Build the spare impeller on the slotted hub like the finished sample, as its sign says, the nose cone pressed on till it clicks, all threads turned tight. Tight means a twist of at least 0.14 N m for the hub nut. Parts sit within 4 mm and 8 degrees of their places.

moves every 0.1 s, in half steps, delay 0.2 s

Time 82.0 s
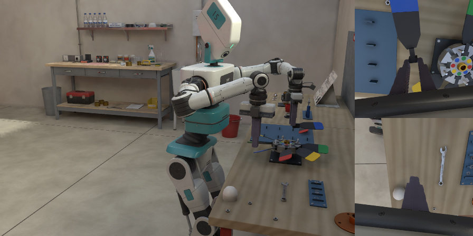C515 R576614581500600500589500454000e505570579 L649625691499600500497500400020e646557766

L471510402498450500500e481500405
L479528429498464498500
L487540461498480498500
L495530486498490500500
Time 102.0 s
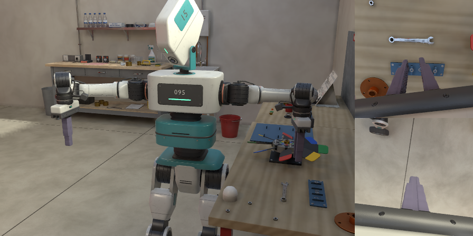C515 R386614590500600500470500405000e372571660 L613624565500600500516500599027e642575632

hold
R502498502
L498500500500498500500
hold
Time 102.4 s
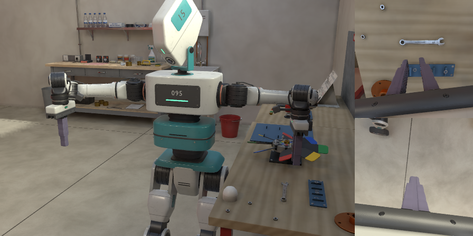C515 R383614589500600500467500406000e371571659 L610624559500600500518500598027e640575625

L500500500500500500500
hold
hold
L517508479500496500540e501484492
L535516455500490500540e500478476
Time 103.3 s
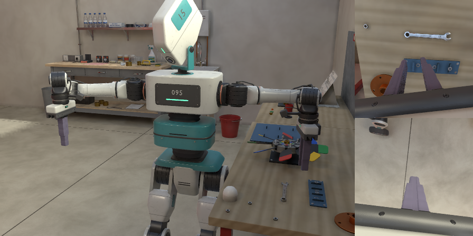C515 R383614589500600500467500406000e371570659 L617626551500600500510500599044e641572620

L575534403498478498500
L575534403498480498500
L572538407498480498500
L566542413498480498500
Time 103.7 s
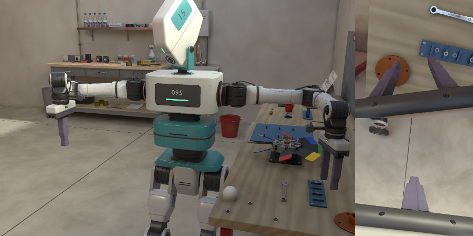C515 R383614589500600500467500406000e371570659 L633634530499600501494499600068e638570604

L548548437498486496500
L528552464498494496500
L513534485
L504512496
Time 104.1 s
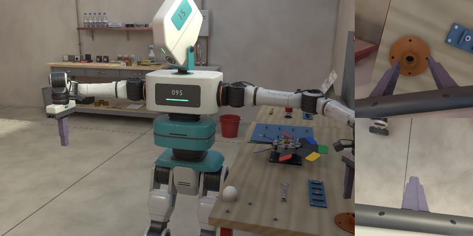C515 R383614589500600500467500406000e371570659 L646643512499600501481499598068e631571585

hold
hold
L500518498498498500500
L498534498
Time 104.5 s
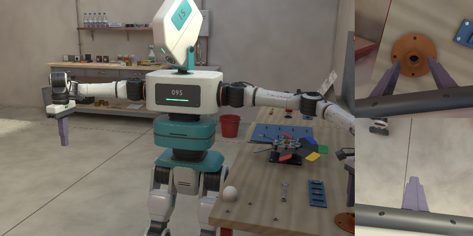C515 R383614589500600500467500406000e371570659 L648648510500600500480500598068e630572583

L498540500
L498536500
L500522500
hold
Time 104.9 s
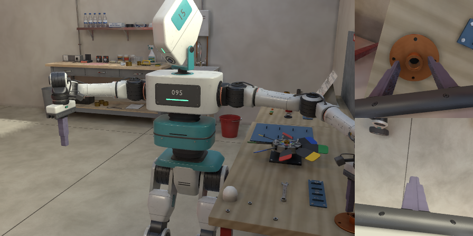C515 R383614589500600500467500406000e371570659 L647653510500600500480500598068e629573582

hold
L500498500500500500460
L500498500500500500460
L500500500500500500460
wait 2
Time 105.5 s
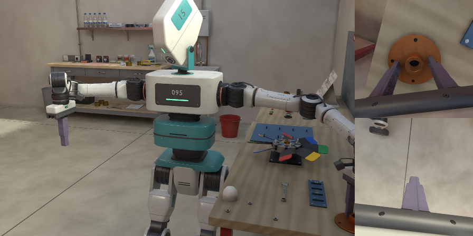C515 R383614589500600500467500406000e371570659 L647656510500600500480500598068e629574582

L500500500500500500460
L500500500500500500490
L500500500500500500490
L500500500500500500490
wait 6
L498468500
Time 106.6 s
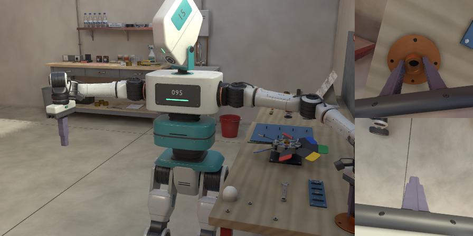C515 R383614589500600500467500406000e371570659 L647656510500600500480500598043e629574582

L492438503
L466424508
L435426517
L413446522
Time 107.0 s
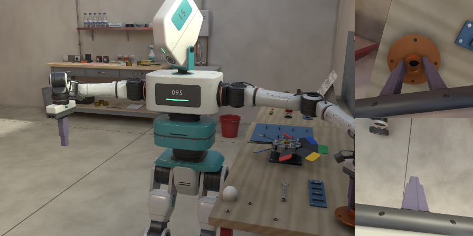C515 R383614589500600500467500406000e371570659 L646648511500600500480500598043e630572583

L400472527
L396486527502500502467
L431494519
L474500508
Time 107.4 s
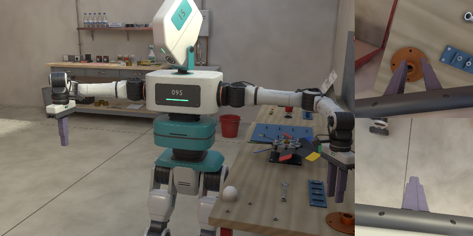C515 R383614589500600500467500406000e371570659 L626638516501600499480501598033e634570590

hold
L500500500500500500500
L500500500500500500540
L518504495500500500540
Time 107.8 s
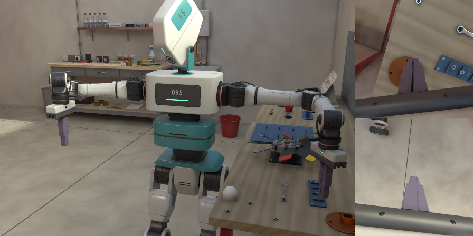C515 R383614589500600500467500406000e371570659 L620637517500600500480500598000e634570591

L547510487500500500540
L573518479500500500540
L588526474500500500540
L575538477
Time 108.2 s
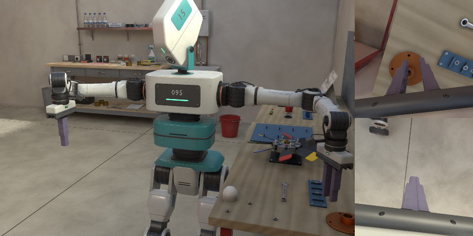C515 R383614589500600500467500406000e371570659 L627638515500600500479500598038e634570591

L543546487500502500500
L518536495
L506516498
hold
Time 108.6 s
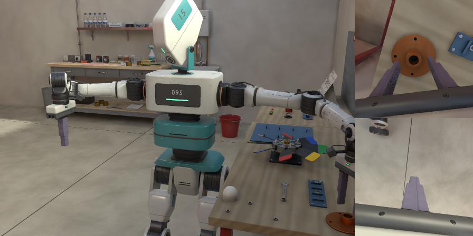C515 R383614589500600500467500406000e371570659 L640647511499600500480499598068e631572586

L500500500
hold
hold
L498516500
L496534500
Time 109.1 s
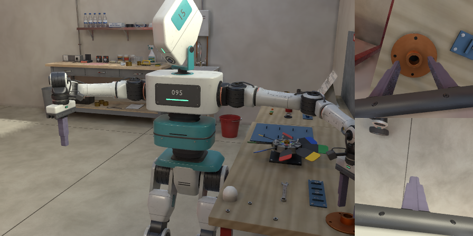C515 R383614589500600500467500406000e371570659 L641648511500600500480500598068e631572585

L496540500
L498534500
L500520500
hold
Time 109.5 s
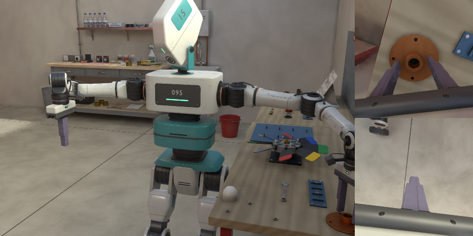C515 R383614589500600500467500406000e371570659 L640653511500600500480500598068e631573585

hold
L500500500500498500460
L500500500500498500460
L500500500500500500460
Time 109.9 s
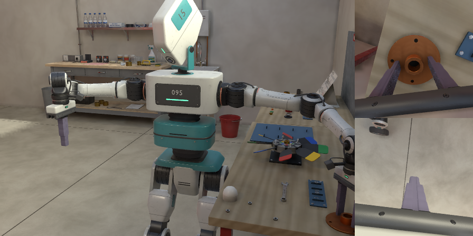C515 R383614589500600500467500406000e371570659 L640656511500600500480500598068e630574584

hold
L500500500500500500460
L500500500500500500460
L500500500500500500490
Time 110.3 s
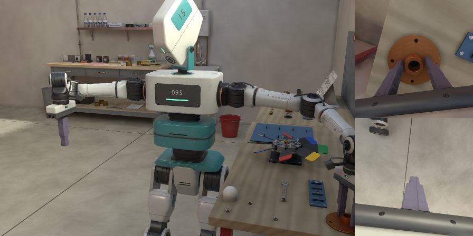C515 R383614589500600500467500406000e371570659 L640656511500600500480500598044e630574584

L500500500500500500490
L500500500500500500490
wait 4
L500468500
L494436502
L463422511
L431428517
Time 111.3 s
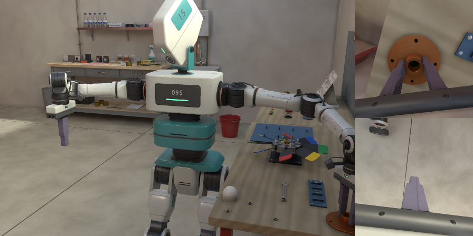C515 R383614589500600500467500406000e371570659 L640654511500600500480500598043e631573585

L409448522
L396468527
L390480528
L390484528
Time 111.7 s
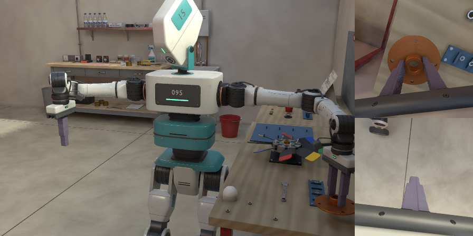C515 R383614589500600500467500406000e371570659 L627639515500600500480500598043e633571590

L388486528
L388488528
L390488530
L388486530e484498465
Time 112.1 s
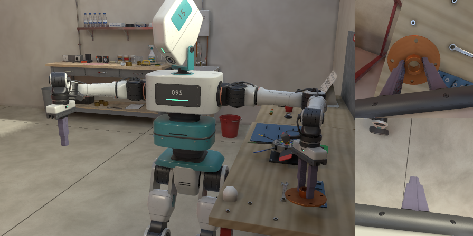C515 R383614589500600500467500406000e371570659 L603636521500600500480500598043e633570590

Re498496502 L390486528e477494457
L390486528e472496450
L390486528e464500444
L390486528e458500441
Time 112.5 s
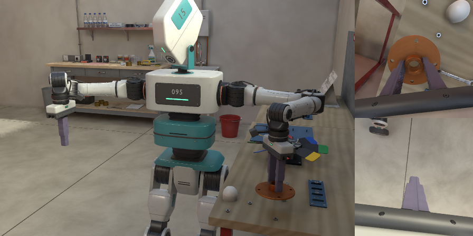C515 R383614589500600500467500406000e371570660 L579633527500600500480500598043e630570583

L392486528e450498437
L392486530e442496438
L390484530e432494439
L390484528e426492439
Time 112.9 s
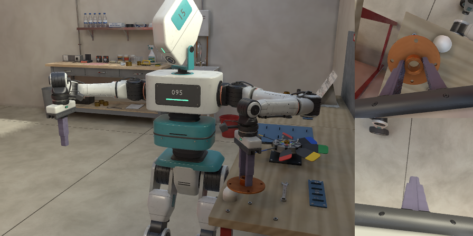C515 R383614589500600500467500406000e371570659 L555630534500600500480500598043e620570570

L392486528e416492442
L392486528e414490448
L390486528
L390486528
